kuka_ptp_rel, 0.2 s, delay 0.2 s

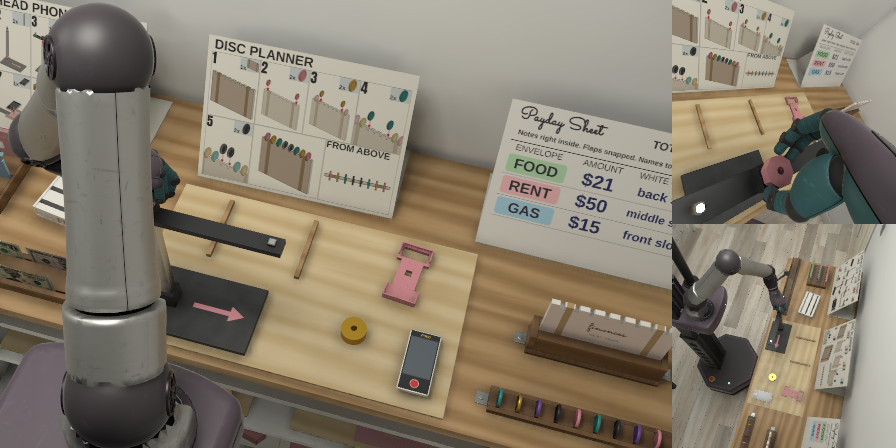R joints -16 39 29 111 111 -61 -41, 452 177 331, 0 0 -100, 66 -75 0, 35, tips 15 21 124, 24 72 125, 6 71 126, -10 41 66, -22 39 59. Torso joints 907. Base. Camera -233 -294 1359, 57 13 -81, 27 -96 3

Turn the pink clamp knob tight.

PTP_REL {A1 0.05, A2 -0.02, A3 0.02, A4 -0.24, A5 0.44, A6 -0.35, A7 0.04}
GRIP(28.4)
SET_thumb({thumb_x -0.1, thumb_y -2.6, thumb_z 0.1})
SET_index({index_x 0.0, index_y -0.8, index_z 0.1})
SET_middle({middle_x 0.0, middle_y 1.6, middle_z -0.3})
